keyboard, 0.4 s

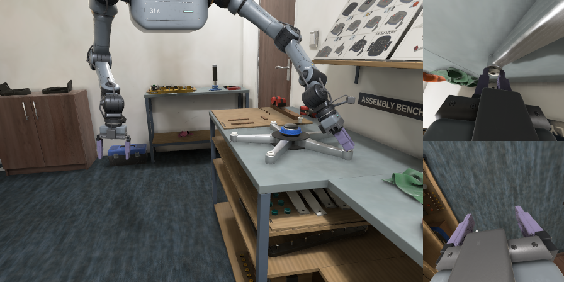R -403 373 1021, -10 99 -7, -99 -10 -11, 94. L 470 315 894, 52 79 -32, 53 0 85, 22. Base. Camera 363, -1 30 95, 100 3 0

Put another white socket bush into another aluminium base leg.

L> r1 z11
